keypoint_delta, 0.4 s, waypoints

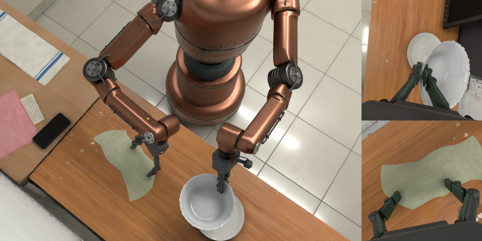R -166 1497 408, -45 85 -27, -52 0 85, 130. L 162 1393 277, -2 87 -49, -65 -38 -66, 6. Camera 2257, 0 93 37, 100 0 0

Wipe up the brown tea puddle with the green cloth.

R586503521536501504496501463 L544496472517502503506498498
